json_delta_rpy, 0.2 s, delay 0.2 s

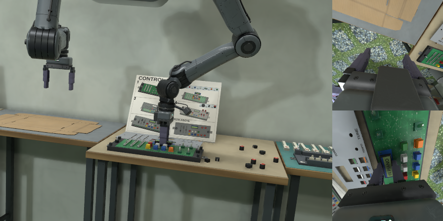R 194 -157 41, 0 0 -100, -99 12 0, 27. L 253 300 215, 0 0 -100, 0 -100 0, 94. Base. Camera -1247 -235 401, 99 5 -16, 7 -99 8

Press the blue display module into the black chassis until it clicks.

{"right": {"position": {"x": 0.0, "y": 0.1, "z": -2.9}, "grip": 0.00}}
